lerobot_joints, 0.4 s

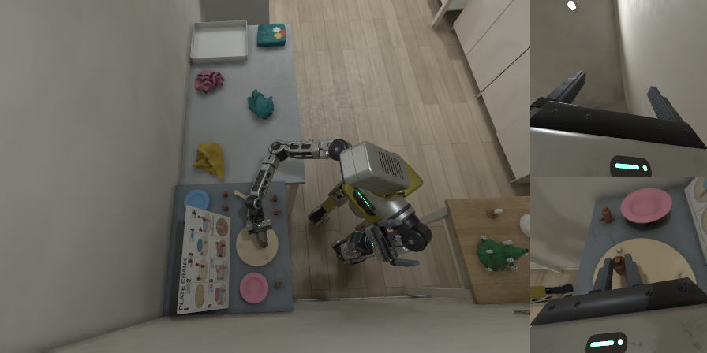R joints 52 46 -60 88 -77 48 -49, 533 -110 933, 28 77 -58, 94 -34 0, 22. L joints 36 -13 -23 138 34 27 130, 222 179 1440, -19 31 93, 19 94 -28, 110. Torso joints 431. Base. Camera 597 63 2233, -19 -32 -93, -83 55 -3
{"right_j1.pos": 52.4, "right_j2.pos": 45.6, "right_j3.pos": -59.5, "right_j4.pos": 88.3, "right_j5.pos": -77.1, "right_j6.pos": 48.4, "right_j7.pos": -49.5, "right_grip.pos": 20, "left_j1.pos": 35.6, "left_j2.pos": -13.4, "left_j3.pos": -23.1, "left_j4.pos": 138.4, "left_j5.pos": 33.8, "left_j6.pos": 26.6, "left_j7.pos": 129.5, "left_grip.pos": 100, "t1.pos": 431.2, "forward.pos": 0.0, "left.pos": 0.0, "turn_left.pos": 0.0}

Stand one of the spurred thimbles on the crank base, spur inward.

{"right_j1.pos": 56.3, "right_j2.pos": 38.5, "right_j3.pos": -63.8, "right_j4.pos": 84.3, "right_j5.pos": -80.3, "right_j6.pos": 46.2, "right_j7.pos": -45.7, "right_grip.pos": 0, "left_j1.pos": 36.0, "left_j2.pos": -13.7, "left_j3.pos": -22.9, "left_j4.pos": 138.3, "left_j5.pos": 33.9, "left_j6.pos": 26.2, "left_j7.pos": 129.4, "left_grip.pos": 100, "t1.pos": 429.5, "forward.pos": -0.1, "left.pos": 0.0, "turn_left.pos": 0.0}
